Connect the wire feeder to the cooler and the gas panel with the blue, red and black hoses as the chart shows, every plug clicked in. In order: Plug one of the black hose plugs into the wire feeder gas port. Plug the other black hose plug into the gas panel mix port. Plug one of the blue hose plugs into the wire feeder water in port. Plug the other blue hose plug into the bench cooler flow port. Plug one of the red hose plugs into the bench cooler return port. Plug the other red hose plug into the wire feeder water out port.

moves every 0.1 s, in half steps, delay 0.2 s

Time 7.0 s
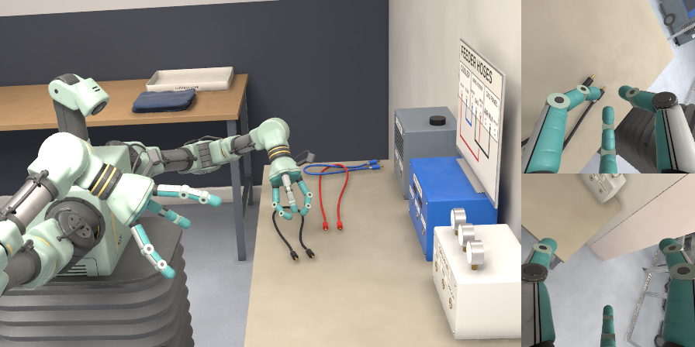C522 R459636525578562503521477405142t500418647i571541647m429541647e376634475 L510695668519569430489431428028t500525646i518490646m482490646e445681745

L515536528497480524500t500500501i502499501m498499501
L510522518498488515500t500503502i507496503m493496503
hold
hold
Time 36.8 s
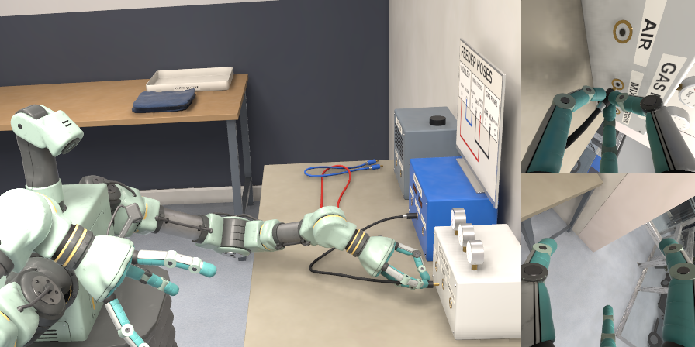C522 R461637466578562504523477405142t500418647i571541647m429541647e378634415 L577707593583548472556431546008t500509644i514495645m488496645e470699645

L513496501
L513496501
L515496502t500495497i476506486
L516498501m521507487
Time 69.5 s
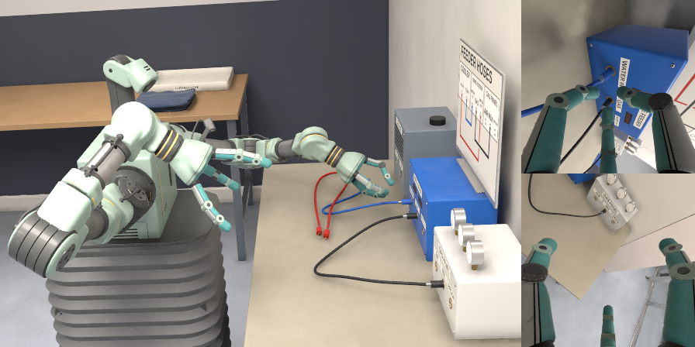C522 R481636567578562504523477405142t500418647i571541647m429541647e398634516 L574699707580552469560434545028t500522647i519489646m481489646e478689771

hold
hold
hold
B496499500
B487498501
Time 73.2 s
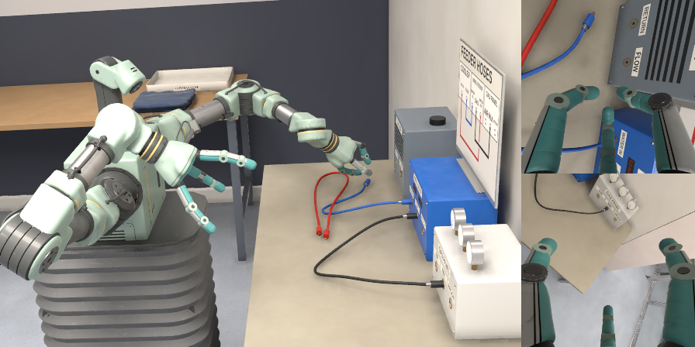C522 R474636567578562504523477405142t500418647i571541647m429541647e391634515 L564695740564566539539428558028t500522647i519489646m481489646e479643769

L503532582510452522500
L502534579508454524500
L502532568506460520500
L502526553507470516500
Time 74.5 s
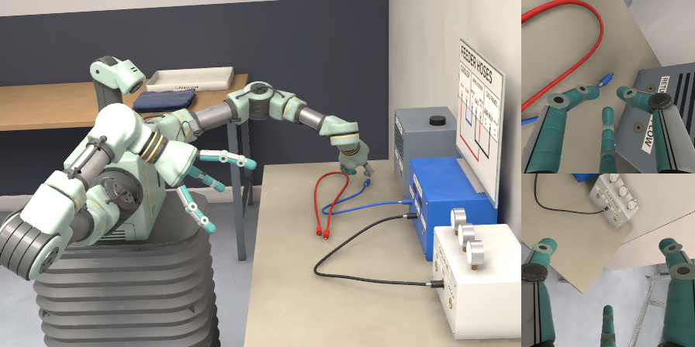C522 R474636566578562504523477405142t500418647i571541647m429541647e391634515 L564704762527570565527429565028t500522647i519489646m481489646e488643755

L520560550522506490500
L517558544520506491500
L513546532
L508538521
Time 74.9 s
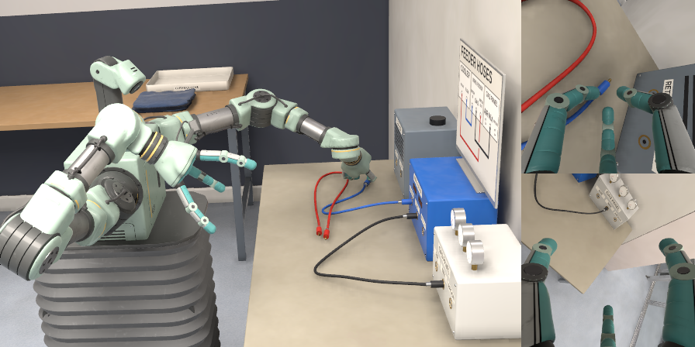C522 R474637566578562504523477405142t500418647i571541647m429541647e391634515 L568712769531562571526422557028t500522647i519489646m481489646e489650755

L505530515
L501526513
hold
L499512506i500499501
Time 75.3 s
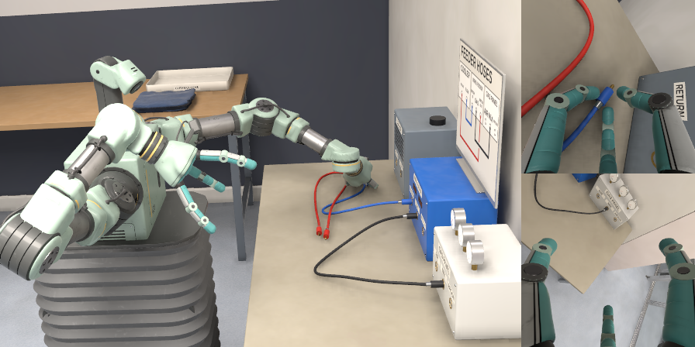C522 R474637567578562504523477405142t500418647i571541647m429541647e391634515 L570719773534558574525418552028t500522647i519489646m481489646e490655754

hold
Lt500495500i498498501m503498501
Li496499501m503499501
Lt500495500i496499501m503499501
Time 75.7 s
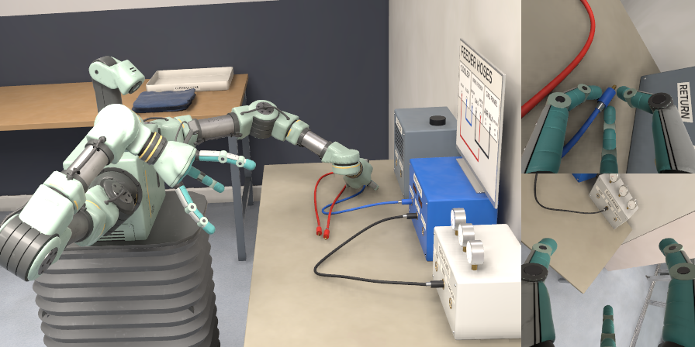C522 R474637566578562504523477405142t500418647i571541647m429541647e391634515 L570720774535557574524418552025t500522647i518493646m482492645e490657754

Lt500495500i496499501m503499501
Li496499501m504499501
Lt500498499i497498500m502498500
Lt500496497i493500497m506500497
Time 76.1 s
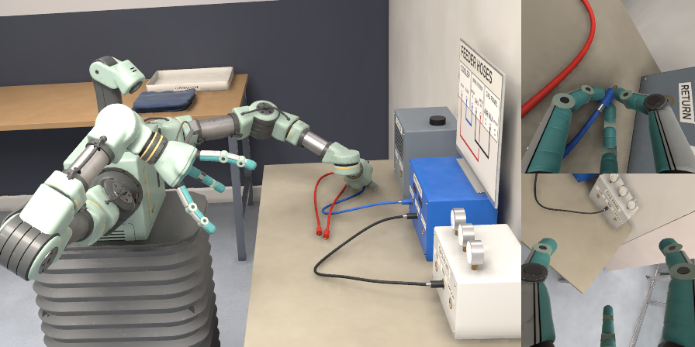C522 R474637566578562504523477405142t500418647i571541647m429541647e391634515 L570720774535557574525418552016t500516647i515495646m485495646e490657754

Lt500493496i490502494m510502495
Li490502495
Lt500495498
Lt500496498
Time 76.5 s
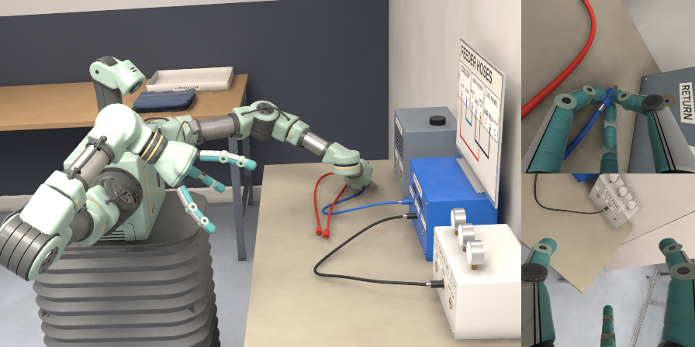C522 R474637566578562504523477405142t500418647i571541647m429541647e391634515 L570720774535557574525418552012t500513645i513496645m486496645e490657754

hold
Lm510501496
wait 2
L496488502i490502495m511501495
L497474501498504499500t500495497i489502495
L497460498498512496500m511502495
L494450494497522493500t500496498i489503495m511503495
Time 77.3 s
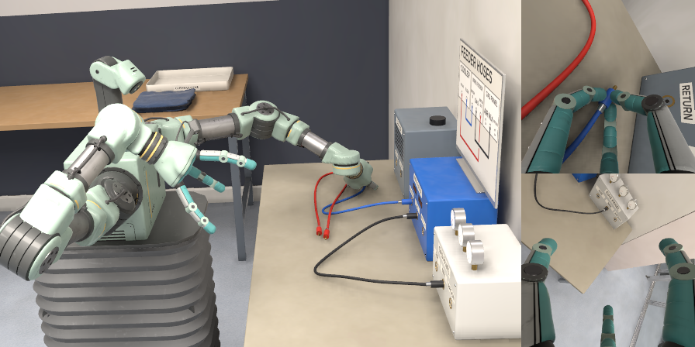C522 R474637566578562504523477405142t500418647i571541647m429541647e391634515 L570720774535557574525418552011t500512645i513496645m486495645e490657754

L492450490495532492500t500497499
L490458486492542490500
L491468485489548491500m512503494
L489476484486550492500
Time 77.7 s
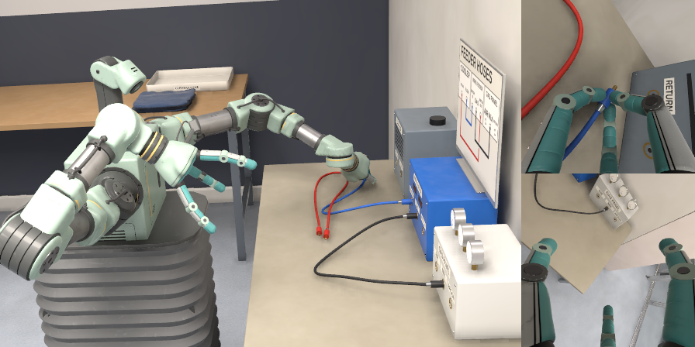C522 R474636566578562504523477405142t500418647i571541647m429541647e391634515 L570714773544557569528418550010t500511644i513495645m486495645e487652760

L490482482486550492500t500498499e437494574
L490484482486550492500e435498570
L492484483485552490500e435502566
L492486483484552492500
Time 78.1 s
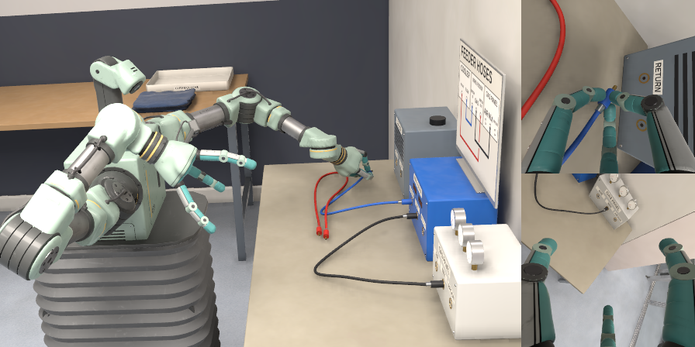C522 R474636567578562504523477405142t500418647i571541647m429541647e391634515 L569711770562559552537420547010t500511644i513495645m486495645e477650772

L491486485484552492500
L491486485485552493500i488503494
L491486485486552492500
L492486483486552492500
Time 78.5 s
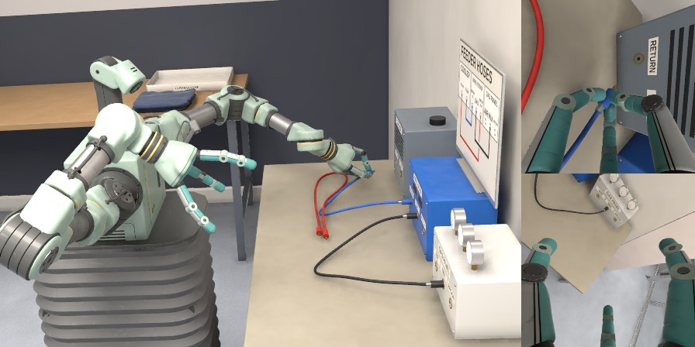C522 R474636567578562504523477405142t500418647i571541647m429541647e391634515 L569709767575559529545422542010t500511644i513495645m486495645e468651781

L492486483485552490500m513503494
L495486482484552492500
L499488483485548493500e482482510
L508488484486544492500e506464494
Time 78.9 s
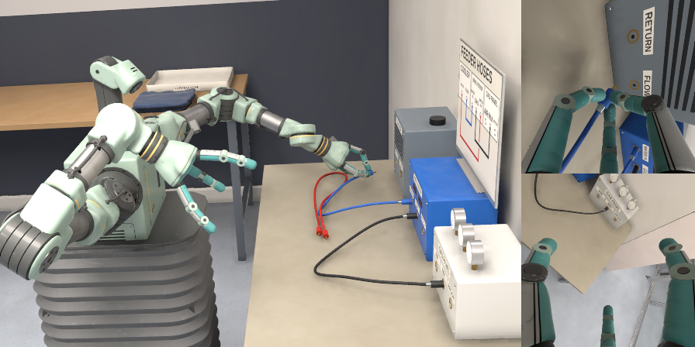C522 R474636567578562504523477405142t500418647i571541647m429541647e391634515 L568708763582557504553422535010t500511644i513495645m486495645e459653788

L526492485490534494500e538440470
L544494490493524493500e568420441
L552494497e576428432
L549492500m514503493e567450438
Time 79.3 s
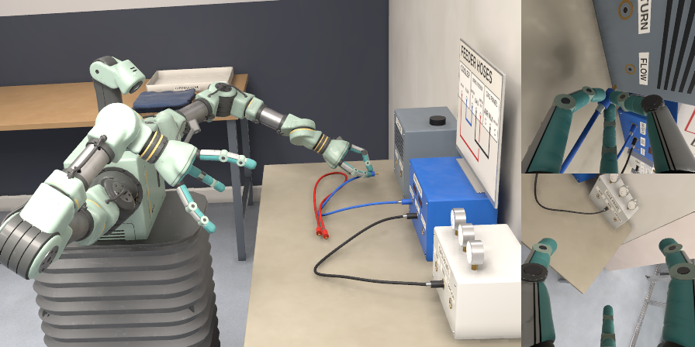C522 R474636567578562504523477405142t500418647i571541647m429541647e391634515 L570707760582555481558423527010t500511644i513495645m486495645e458649789

L539494501t500499500e550478454
L524498499500502500500e534494469
L513500499e521502482
hold
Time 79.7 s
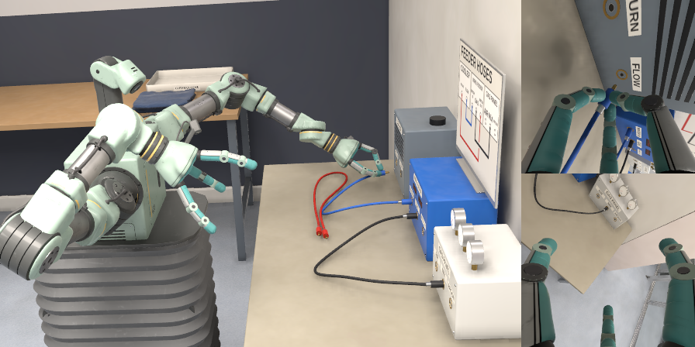C522 R474637566578562504523477405142t500418647i571541647m429541647e391634515 L577707760582553478557422526010t500511644i513494645m486495645e468640780

hold
Lm515502493
hold
hold
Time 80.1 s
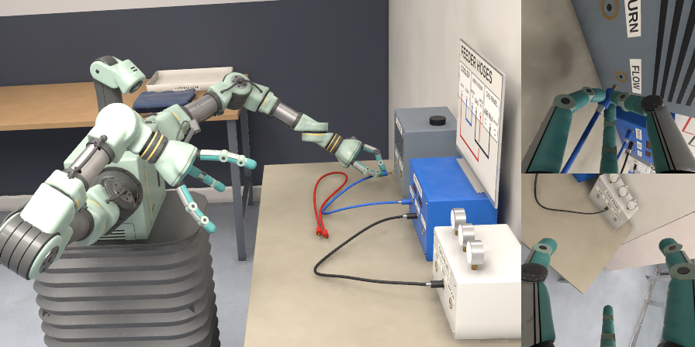C522 R474636567578562504523477405142t500418647i571541647m429541647e392634515 L579707760582553477557422526010t500511644i513494645m486495645e470640778

hold
L503496499500504500500e508508495
L504496500499508502500e509510494
L508498503500510504500e516512489
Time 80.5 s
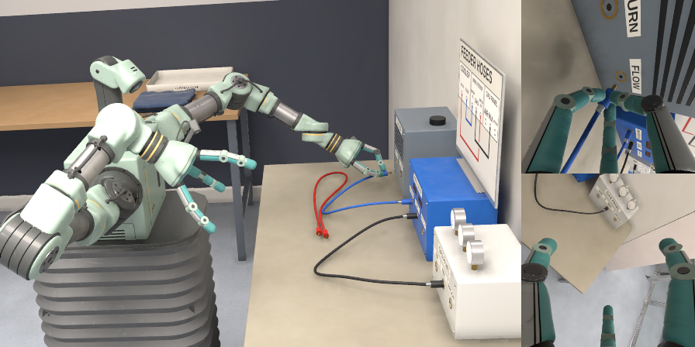C522 R474636567578562504523477405142t500418647i571541647m429541647e392634515 L579707760582553478557422526010t500511644i513494645m486495645e470640778

L509500501501512506500i489505495e520508484
L511500502501514506500e525506478
L516500501501516506500t500499500
L513500501500514504500i488504494
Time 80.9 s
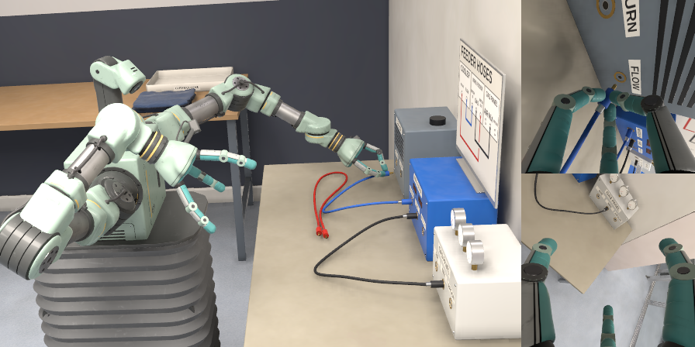C522 R474636567578562504523477405142t500418647i571541647m429541647e391634515 L581707760580554474560423523010t500511644i513495645m486495645e471641777

hold
hold
L498496499500502500500
hold
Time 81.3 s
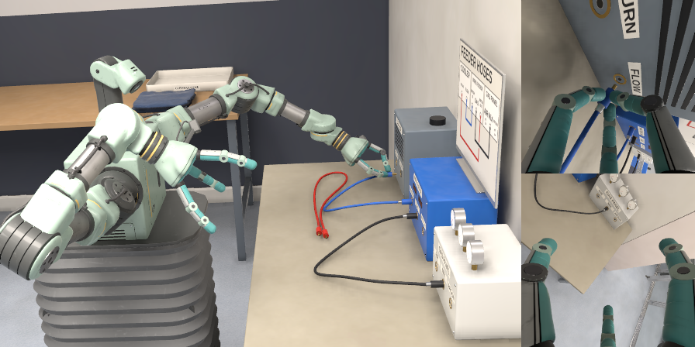C522 R474637567578562504523477405142t500418647i571541647m429541647e392634515 L583708760577556468563425519010t500511645i513495645m487495645e474642774

hold
Lm515501493
hold
hold
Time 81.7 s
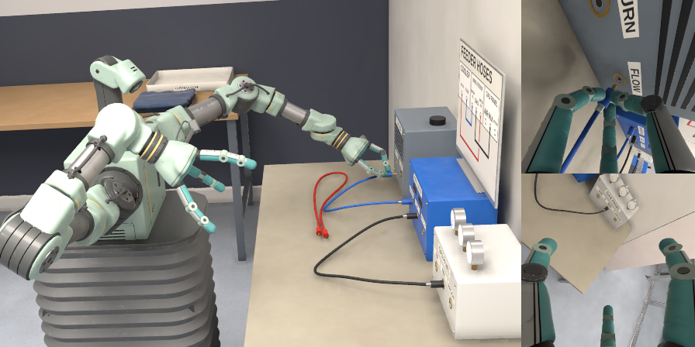C522 R474636567578562504523477405142t500418647i571541647m429541647e392634515 L583708760576556468563425519010t500511645i513495645m487495645e475642774

L509496501t500495497i482507489m520505488
L517494499501500503500t500492496i479509487m522507486
L523494498
L523496498i479508487m522506486
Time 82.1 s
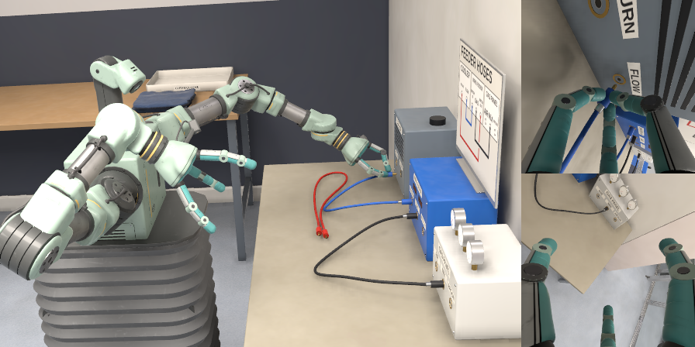C522 R474636567578562504523477405142t500418647i571541647m429541647e392634515 L583708760576556468563425519010t500511645i513495645m487495645e475642774

L518496497t500494497
L517498499i478508487
L514496500
L515496498
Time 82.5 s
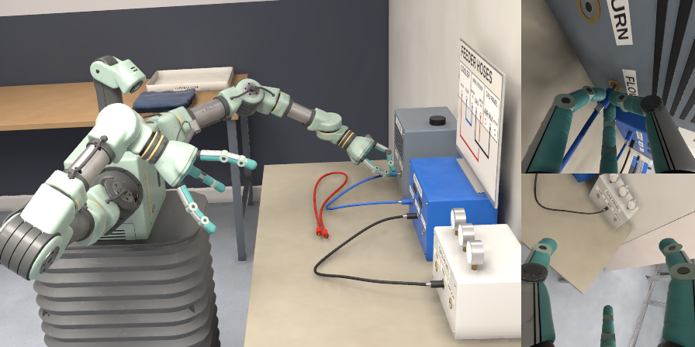C522 R474637567578562504523477405142t500418647i571541647m429541647e392634515 L587707759576557468564425518008t500509644i513496645m488495644e478643770

L514496497t500496498
Li478508487
hold
Li479507487m522507486
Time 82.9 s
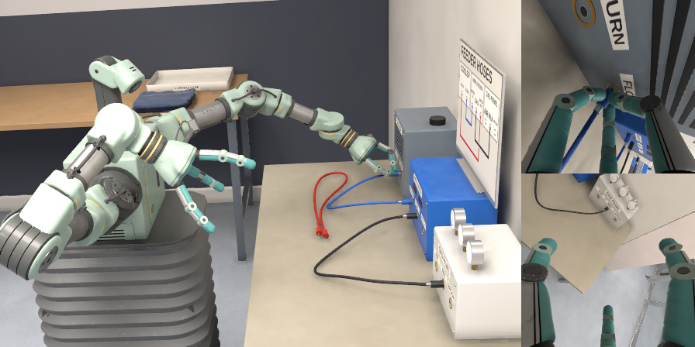C522 R474636567578562504523477405142t500418647i571541647m429541647e392634515 L589707759575557468564426518008t500508643i513495645m488494644e480645768

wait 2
L501498498t500498499i489504495m512504494
L498498499t500501500i500501500m500501500
L496498500t500502500i501500500m499499500
L493498500t500503500i502499500m498499500
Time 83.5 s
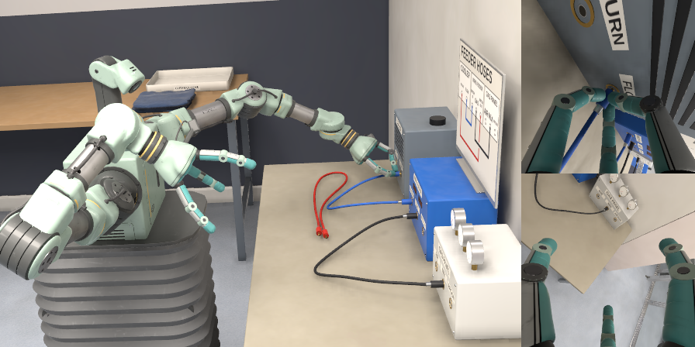C522 R474636567578562504523477405142t500418647i571541647m429541647e392634515 L589707759575557468564426518008t500508643i513495645m488494644e481645767

L488498500
L481500500i501499500m499499500
L477502500t500501500i501499500
L475504498
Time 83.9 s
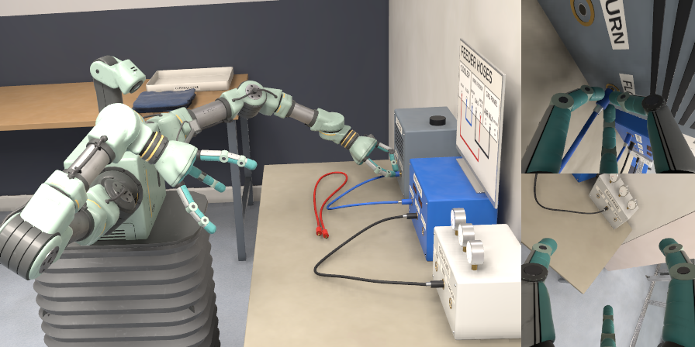C522 R474637567578562504523477405142t500418647i571541647m429541647e391634515 L589707759576557468564425518013t500511643i516494645m485494645e480644768

L481504500
Li499500500m502501500
hold
Lt500506503i498498502m501499502
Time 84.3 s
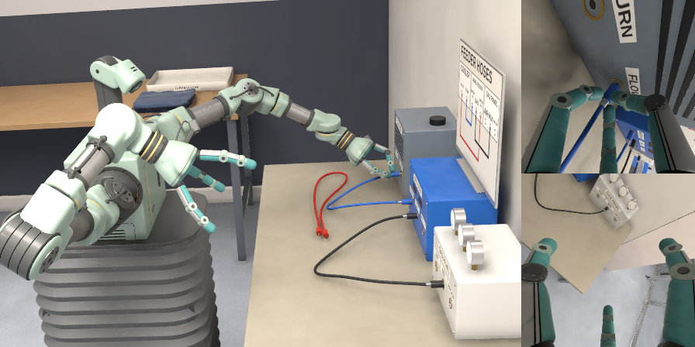C522 R474636567578562504523477405142t500418647i571541647m429541647e392634515 L585708759576557468564425518016t500513644i516493645m485493645e478643771

Li497499502m502499502
Li497500501m502500501
Li495502500m504502500
Li495503500m505502500
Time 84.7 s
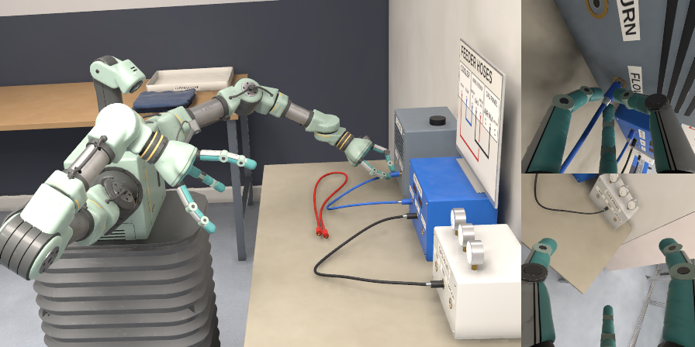C522 R474636567578562504523477405142t500418647i571541647m429541647e392634515 L585709759576557468564425518017t500518646i514492647m486492647e477643771

Li495503500m501500500
Lt500499500i499501499m502501499
Lt500491496i489506493m511506493
Lt500485493i482510487m519511488
Lt500485493i481511487m520511487
